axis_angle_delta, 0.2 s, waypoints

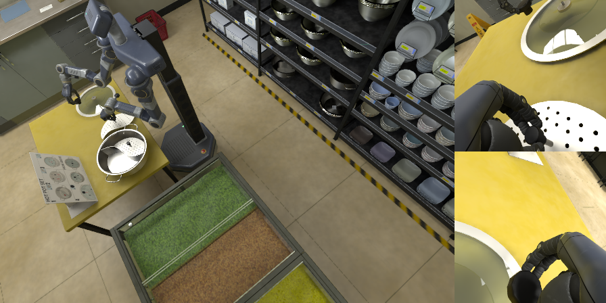R 508 -468 870, 0 0 -100, 76 65 0, 37, tips 14 19 124, 23 71 125, 5 72 125, -10 43 56, -22 41 51. L 360 -133 846, 4 -5 -100, -64 76 -7, 14, tips 14 -31 124, 24 -60 126, 5 -60 125, -10 -40 61, -21 -40 55. Base. Camera 159 1300 2163, -18 -45 -88, -80 59 -13

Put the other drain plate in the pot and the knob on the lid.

right position: -1.6 0.0 0.1; rotation: -0.04 -0.03 1.00 4.4; gripper: 2.2; thumb: 0.2 2.7 -0.7; index: -0.2 -1.4 -0.3; middle: 0.0 -1.3 -0.4; ring: 0.0 0.0 0.0; little: 0.0 0.0 0.0
left position: 0.1 0.0 1.0; gripper: 0.0; thumb: 0.4 -2.5 -1.0; index: -0.3 1.4 -0.5; middle: 0.0 1.1 -0.5; ring: 0.0 0.0 -0.2; little: 0.1 -0.1 -0.1
base: 0.0 0.0 0.0
